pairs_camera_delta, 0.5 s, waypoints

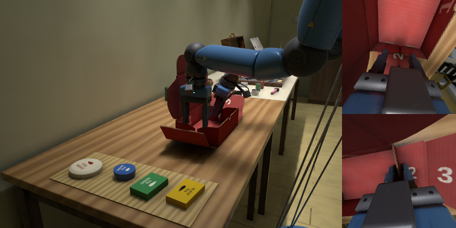R 187 -7 1143, -29 84 45, 47 -29 83, 26. L 82 27 924, 1 95 32, 87 14 -46, 61. Base. Camera 396, -2 -95 -31

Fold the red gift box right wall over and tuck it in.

R: position x=+23 y=-63 z=-3 rotation rx=-5.6 ry=+0.2 rz=-2.6 | L: position x=+1 y=+7 z=+0 rotation rx=-0.5 ry=+0.1 rz=-0.1 grip=+7 | base forward=+0 left=+0 turn_left=+0.0
